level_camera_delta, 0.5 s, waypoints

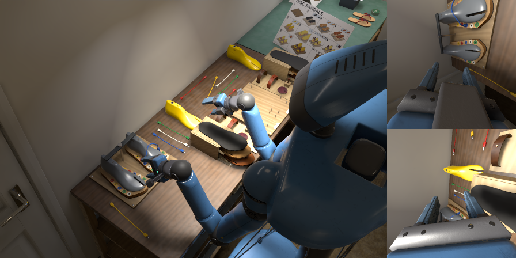R 79 1235 1241, -63 61 48, 63 77 -14, 60. L -178 1238 902, -62 61 50, 32 77 -55, 60. Base. Camera 2285, 0 75 67, 100 0 0

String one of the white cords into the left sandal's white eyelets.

R509498507502500504500 L503496493501499505500 B500500500
